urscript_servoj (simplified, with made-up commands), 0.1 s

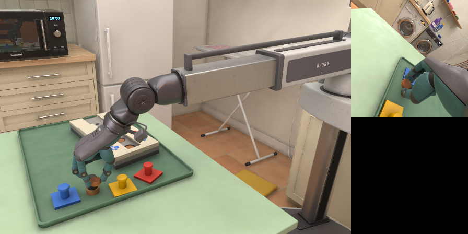R joints -4 85 241 -8 -48 4, 877 55 72, 0 -10 -99, 100 4 0, 21, tips 14 29 122, 24 64 123, 6 64 122, -8 29 71, -16 30 61. Torso joints 635. Camera 886 647 470, -31 -87 -38, -94 33 2
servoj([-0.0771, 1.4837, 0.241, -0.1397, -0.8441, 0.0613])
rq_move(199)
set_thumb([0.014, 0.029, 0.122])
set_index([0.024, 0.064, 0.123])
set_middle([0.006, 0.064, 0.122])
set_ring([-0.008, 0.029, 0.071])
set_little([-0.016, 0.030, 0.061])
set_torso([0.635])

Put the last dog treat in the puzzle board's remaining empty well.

servoj([-0.0538, 1.4967, 0.233, -0.2314, -0.8807, 0.2156])
rq_move(239)
set_thumb([0.016, 0.042, 0.119])
set_index([0.023, 0.056, 0.121])
set_middle([0.006, 0.058, 0.120])
set_ring([-0.008, 0.028, 0.067])
set_little([-0.016, 0.030, 0.060])
